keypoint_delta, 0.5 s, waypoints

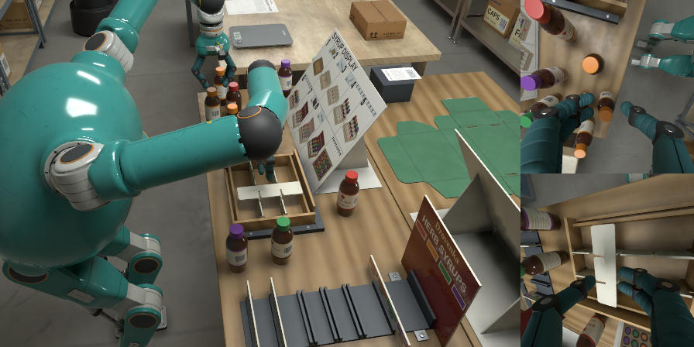R 28 758 848, 7 91 -40, -15 40 90, 31, tips 0 -25 145, 12 24 146, -12 23 146. L -118 674 1130, 0 100 0, -94 0 -34, 37, tips 0 28 146, 12 -26 147, -12 -26 147. Base. Camera 856, 1 67 74, 100 -1 0

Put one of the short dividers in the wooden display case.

R495528526505471467505490467t500500500i500500500m500501500 L500500500t500500500i500500500m500500500 B500500500
